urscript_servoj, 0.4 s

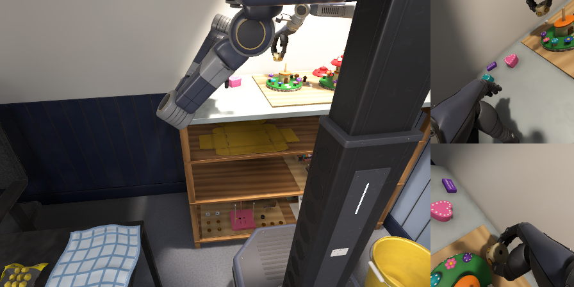R joints 23 90 -90 69 71 -58 33, 650 -68 1001, 1 0 -100, 95 32 1, 38, tips 15 19 124, 25 72 126, 6 72 125, -10 41 58, -21 40 52. L joints 71 46 -73 130 36 -98 32, 406 234 974, 0 0 -100, -100 0 0, 96, tips 15 12 123, 21 -106 124, 4 -106 125, -13 -107 122, -28 -104 102. Torso joints 584. Base. Camera -532 367 1303, 83 -8 -55, -11 -99 -3
servoj([0.4092, 1.5764, -1.5637, 1.2072, 1.2340, -1.0054, 0.5720]) # right
rq_move(154) # right
set_thumb([0.015, 0.019, 0.124]) # right
set_index([0.025, 0.072, 0.126]) # right
set_middle([0.006, 0.072, 0.125]) # right
set_ring([-0.010, 0.041, 0.058]) # right
set_little([-0.021, 0.040, 0.052]) # right
servoj([1.2429, 0.7989, -1.2736, 2.2762, 0.6325, -1.7049, 0.5620]) # left
rq_move(0) # left
set_thumb([0.015, 0.012, 0.123]) # left
set_index([0.021, -0.106, 0.124]) # left
set_middle([0.004, -0.106, 0.125]) # left
set_ring([-0.013, -0.107, 0.122]) # left
set_little([-0.028, -0.104, 0.102]) # left
set_torso([0.584])
set_base([0.000, 0.000, 0.0000])

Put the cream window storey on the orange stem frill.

servoj([0.5857, 1.6265, -1.5299, 1.5315, 1.2431, -1.0760, 0.6575]) # right
rq_move(193) # right
set_thumb([0.017, 0.042, 0.118]) # right
set_index([0.023, 0.061, 0.123]) # right
set_middle([0.006, 0.061, 0.122]) # right
set_ring([-0.011, 0.042, 0.056]) # right
set_little([-0.021, 0.041, 0.051]) # right
servoj([1.2437, 0.8001, -1.2767, 2.2753, 0.6313, -1.7021, 0.5630]) # left
set_torso([0.585])
